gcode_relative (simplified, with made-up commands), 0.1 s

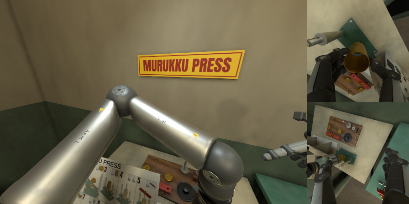R 515 -254 1145, 15 38 -91, 42 -86 -29, 126, tips 0 -75 145, 23 74 147, 0 74 147, -23 74 147. L 355 -38 931, -1 0 -100, -71 71 1, 52, tips 0 33 144, 23 -29 146, 0 -37 147, -23 -29 146. Base. Head 22 19. Camera 141 33 1417, 88 36 -32, 38 -93 0

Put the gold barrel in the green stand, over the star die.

T2 G91 G1 X0.2 Y0.5 Z-0.5 A-0.1 B-0.3 C0.0 S37.5
